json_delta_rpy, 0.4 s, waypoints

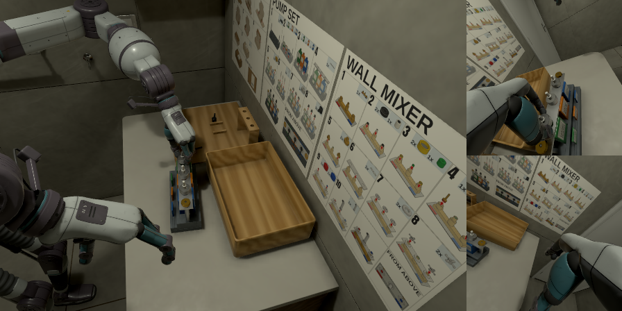R 613 -354 1210, 1 0 -100, 100 0 1, 119, tips 21 -14 152, 30 130 154, 6 130 154. L 692 76 1037, -1 0 -100, -63 77 0, 14, tips 22 -34 153, 23 -81 154, 9 -55 79. Camera 765 -637 1711, 10 72 -69, 99 -11 2

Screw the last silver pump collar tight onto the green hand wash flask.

{"right": {"position": {"x": 0.2, "y": -0.2, "z": -0.1}, "thumb": {"thumb_x": -0.1, "thumb_y": 0.2, "thumb_z": 0.0}, "index": {"index_x": 0.0, "index_y": -0.2, "index_z": 0.1}, "middle": {"middle_x": 0.0, "middle_y": -0.1, "middle_z": 0.0}}, "left": {"position": {"x": 1.4, "y": 0.2, "z": 1.3}, "rotation": {"roll": 0.3, "pitch": 0.1, "yaw": 22.8}, "grip": 0.13, "thumb": {"thumb_x": -0.4, "thumb_y": 0.9, "thumb_z": -0.3}, "index": {"index_x": 0.1, "index_y": -1.5, "index_z": 0.1}, "middle": {"middle_x": 0.0, "middle_y": 0.5, "middle_z": 0.3}}}
